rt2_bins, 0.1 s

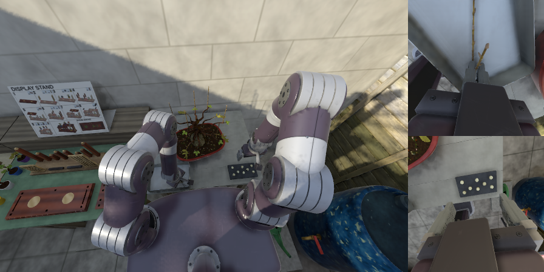R 303 -283 209, 12 -5 -99, -1 -100 5, 94. L 295 89 30, 16 -6 -99, 76 -63 16, 8. Base. Camera 13 -12 889, 55 -8 -83, -15 -99 0

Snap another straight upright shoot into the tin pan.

0 128 128 128 128 128 128 0 128 128 127 128 128 128 197 128 128 128
